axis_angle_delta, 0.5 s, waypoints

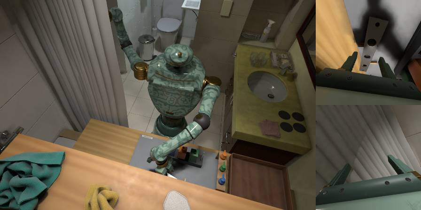R 108 -548 674, 87 -48 14, -40 -85 -35, 110. L 616 110 75, 11 37 -92, -96 29 0, 62. Base. Camera 1043 144 1213, -62 -17 -76, -28 96 2

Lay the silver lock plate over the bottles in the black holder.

right position: 0.0 0.0 0.0
left position: 0.4 1.6 -3.8; rotation: -0.98 -0.18 0.06 0.5
